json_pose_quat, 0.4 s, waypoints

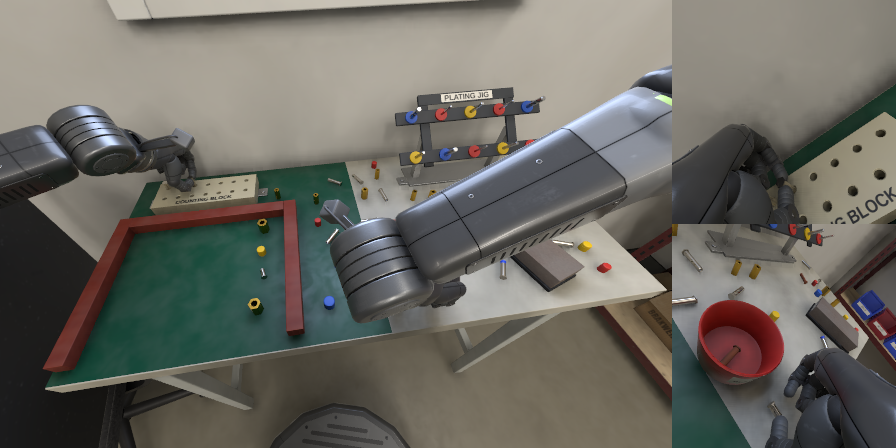R 355 -78 13, 0 0 -100, 64 -77 0, 11, tips 18 28 107, 18 66 108, 7 44 74, -10 40 66, -22 39 60. L 559 384 34, 12 -1 -99, -96 -24 -11, 0, tips 18 -35 106, 19 -55 108, 6 -44 66, -10 -42 59, -21 -40 54. Base. Camera 161 12 406, 64 9 -76, 12 -99 -2
{"right": {"position": [0.355, -0.078, 0.013], "rotation": [0.001, 0.941, 0.340, -0.002], "gripper": 0.011, "thumb": [0.018, 0.028, 0.107], "index": [0.018, 0.066, 0.108], "middle": [0.007, 0.044, 0.074], "ring": [-0.010, 0.040, 0.066], "little": [-0.022, 0.039, 0.060]}, "left": {"position": [0.559, 0.384, 0.034], "rotation": [0.032, -0.785, 0.616, -0.052], "gripper": 0.000, "thumb": [0.018, -0.035, 0.106], "index": [0.019, -0.055, 0.108], "middle": [0.006, -0.044, 0.066], "ring": [-0.010, -0.042, 0.059], "little": [-0.021, -0.040, 0.054]}, "base": [0.000, 0.000, 0.000]}

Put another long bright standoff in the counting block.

{"right": {"position": [0.355, -0.078, -0.005], "rotation": [0.001, 0.939, 0.344, -0.001], "gripper": 0.003, "thumb": [0.017, 0.033, 0.107], "index": [0.018, 0.058, 0.108], "little": [-0.021, 0.039, 0.060]}, "left": {"position": [0.559, 0.383, 0.029], "gripper": 0.003, "thumb": [0.018, -0.031, 0.107], "index": [0.019, -0.057, 0.108], "middle": [0.006, -0.044, 0.065], "ring": [-0.010, -0.042, 0.058], "little": [-0.021, -0.040, 0.053]}}
